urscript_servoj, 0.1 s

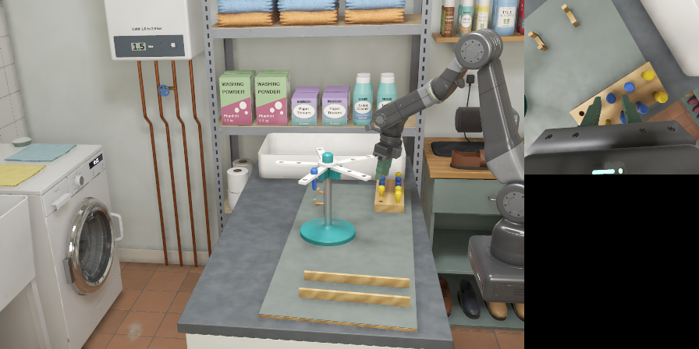R joints 32 29 93 0 48 0, 433 -312 101, 15 -9 -98, -53 -85 0, 37. Torso joints 454. Base. Camera 544 1570 819, 15 -92 -36, -99 -14 -4
servoj([0.5625, 0.5015, 1.6305, -0.0004, 0.8301, -0.0021])
rq_move(169)
set_torso([0.454])
set_base([0.000, 0.000, 0.0000])

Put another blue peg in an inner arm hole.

servoj([0.5567, 0.5030, 1.6310, -0.0017, 0.8280, 0.0044])
